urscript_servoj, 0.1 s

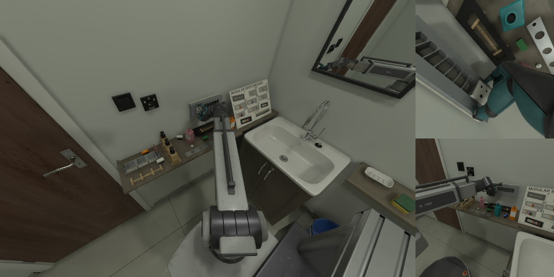R joints 37 93 74 40 -55 126, 692 -336 208, 100 7 1, 1 -1 -100, 38, tips 15 6 122, 15 83 123, 7 35 81, -8 31 75, -18 32 67. Torso joints 649. Base. Camera 17 120 770, 55 -43 -72, -62 -79 0
servoj([0.6487, 1.6233, 0.074, 0.6938, -0.9567, 2.2029])
rq_move(152)
set_thumb([0.015, 0.006, 0.122])
set_index([0.015, 0.083, 0.123])
set_middle([0.007, 0.035, 0.081])
set_ring([-0.008, 0.031, 0.075])
set_little([-0.018, 0.032, 0.067])
set_torso([0.649])
set_base([0.000, 0.000, 0.0000])

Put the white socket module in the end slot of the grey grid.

servoj([0.6640, 1.6197, 0.062, 0.7032, -0.9650, 2.1866])
rq_move(157)
set_thumb([0.015, 0.009, 0.122])
set_middle([0.006, 0.036, 0.084])
set_ring([-0.008, 0.032, 0.078])
set_little([-0.018, 0.032, 0.070])
